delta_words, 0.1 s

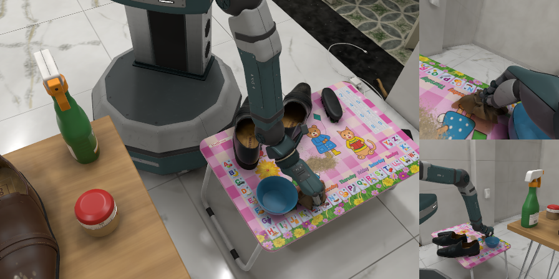R 296 899 475, 41 91 -4, 38 -21 -90, 0, tips 13 41 125, 25 45 124, 4 50 125. Camera 1202, 0 80 60, 100 0 0

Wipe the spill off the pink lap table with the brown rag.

R left 20 down 1 cw 1t504523491i495491496m500493497
